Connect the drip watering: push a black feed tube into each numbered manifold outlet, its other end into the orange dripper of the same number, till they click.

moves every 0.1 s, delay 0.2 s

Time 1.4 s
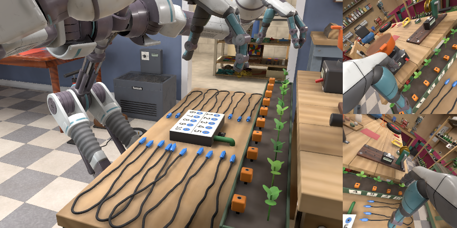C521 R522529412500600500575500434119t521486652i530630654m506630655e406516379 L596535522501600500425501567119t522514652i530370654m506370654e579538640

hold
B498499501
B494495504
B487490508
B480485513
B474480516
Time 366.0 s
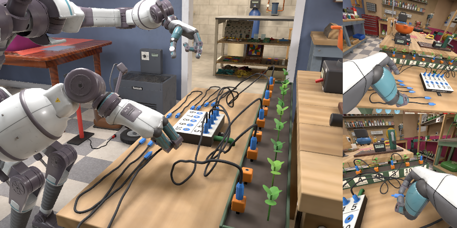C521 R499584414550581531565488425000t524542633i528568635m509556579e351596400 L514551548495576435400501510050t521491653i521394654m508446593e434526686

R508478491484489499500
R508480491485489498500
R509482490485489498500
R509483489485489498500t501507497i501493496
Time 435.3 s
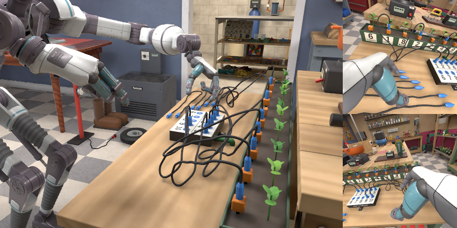C521 R462551413538577552581499441050t521509654i521606655m509555593e318561377 L529590537471575440404477519050t521491653i521394654m508446593e451545668

L509503496
L512502495i500498500
L513501495i500497500
L507499497i499496500
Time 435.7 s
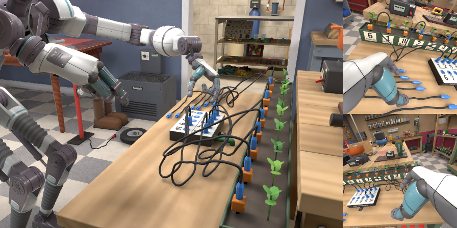C521 R462551413538577552581499441050t521509654i521606655m509555593e318561377 L531592536471575440404477519049t521491653i522396654m508446593e452547667

L500495500i499495500
L498488501e500492503
L499484500i500499500
L500489499i500502500
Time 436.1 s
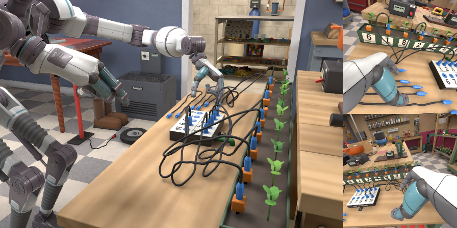C521 R462552413538577552581499441050t521509654i521606655m509555593e318561377 L534591535471575441404477519051t521491653i521393655m508446593e454547665

L500497500
hold
hold
hold
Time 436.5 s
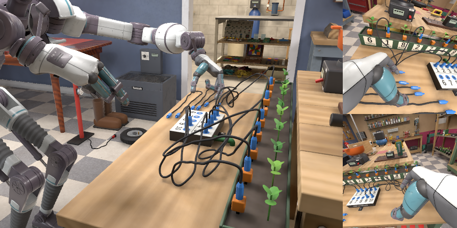C521 R462552413538577552581499441050t521509654i521606655m509555593e318561377 L534587534471575441404477518051t521491653i521393655m508446593e455545665

L509492497t500499500i500502500
L517486493499501500500t500497499i500505495
L521490492498506498500t501493493i502508489
L519501493498511496500t502490485i503509484
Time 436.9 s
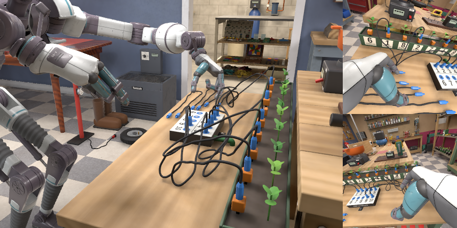C521 R462551413538577552581499441050t521509654i521606655m509555593e318561377 L535586534471575441404477518050t521491653i521394655m508446593e455545664

L516505494497514495500t503490482i503509486
L512504496497516495500t502493487i502509492
L510504497497517494500t500493494i501509497
L509505496496517494500t499496498i500503499
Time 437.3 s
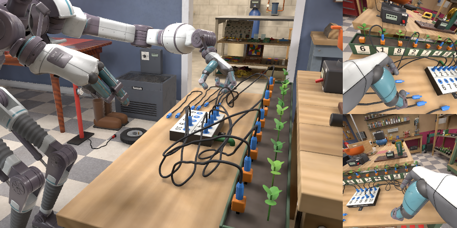C521 R462552413538577552581499441050t521509654i521606655m509555593e318561377 L543584531466575443407482533032t524479639i524407638m508446593e460548658

L509505497496516494500t499494499i500503500e508509484
L508505497496516494500t500503502i500501500
L509506496497516494500t501498499i501507499m500500498
L509509496497515495500t500498499i500501500m501500500
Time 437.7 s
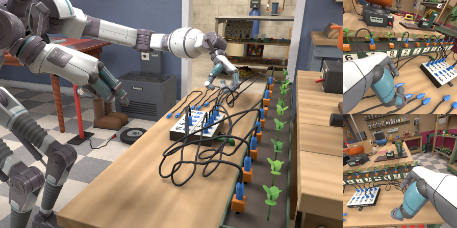C521 R462551413538577552581499441050t521509654i521606655m509555593e318561377 L546586530458575449417492556021t524472633i525414635m508446593e463553651

L509514496498511497500t500495499m500500501
L507517497499506498500t500496499i500503499m500500499
L503512499500503499500t500500501i500499501m500500501
L501504500t500499500i500501500m500500501
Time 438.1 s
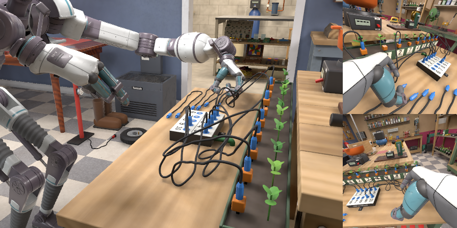C521 R462552413538577552581499441050t521509654i521606655m509555593e318561377 L550590529453576455430500572017t524469633i526417635m509446593e467558641

Li499496501m500500501
L500501500t500499500
hold
Li500498501
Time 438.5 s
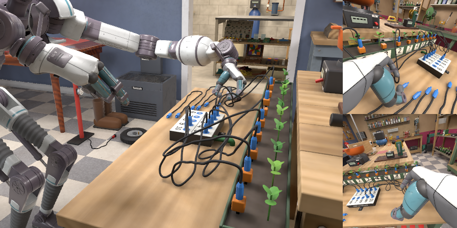C521 R462551413538577552581499441050t521509654i521606655m509555593e318561377 L551593528453576456432501574015t524467633i526418635m509446593e468559639

L500501500
L501502500
hold
Li500501500
hold
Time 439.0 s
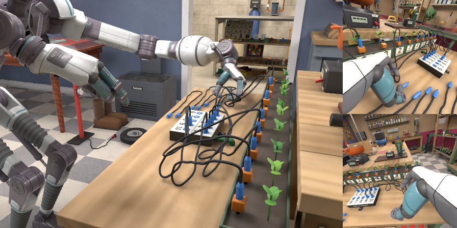C521 R462551413538577552581499441050t521509654i521606655m509555593e318561377 L551593528453576456432501574016t524467633i526415636m509446593e468559639

hold
L493503494500499500500
L487508489
L489511491
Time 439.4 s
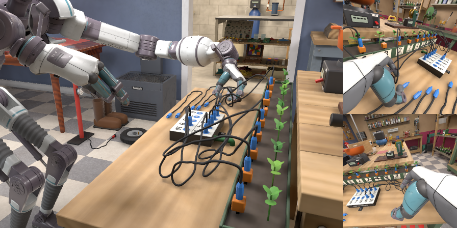C521 R462551413538577552581499441050t521509654i521606655m509555593e318561377 L551593528453576456432501574016t524467633i526416636m509446593e468559639

L495510496
L498510499e499501501
L499510500i500501499
L500506500
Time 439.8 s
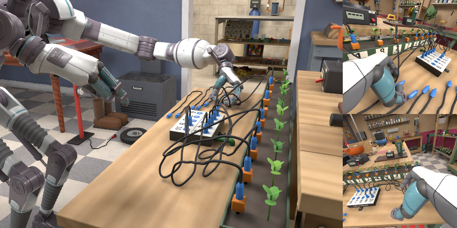C521 R462551413538577552581499441050t521509654i521606655m509555593e318561377 L547597525454577455432501573016t524467633i526416636m509446593e467562640

hold
hold
R501500500 Lt500499500i500501500
Lt500496500i500504500
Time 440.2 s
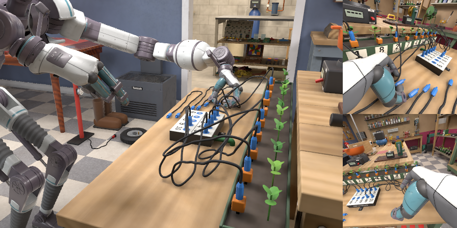C521 R462551413538577552581499441050t521509654i521606655m509555593e318561377 L547599525454577455432502573016t524467633i526416635m508446593e467562640

hold
Lt500496500i500505500
Li501505500
Li501505500
